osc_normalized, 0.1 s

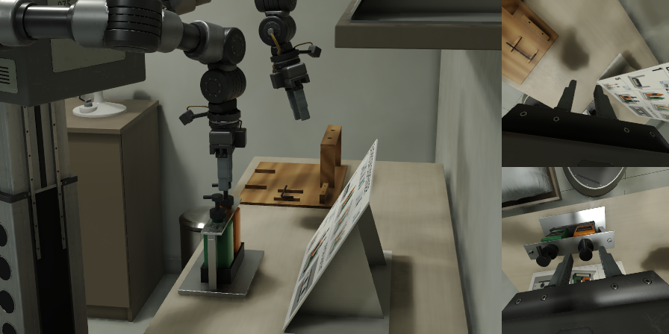R 464 58 198, 0 0 -100, -50 86 0, 48. L 456 360 282, 28 7 -96, 80 -58 19, 34. Camera 1508 -1240 733, -58 76 -29, 80 60 -1

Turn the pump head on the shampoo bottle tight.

[-0.010, -0.005, 0.079, -0.001, -0.011, 0.168, 0.13, 0.000, 0.000, 0.000, 0.000, 0.000, 0.000, 0.39]
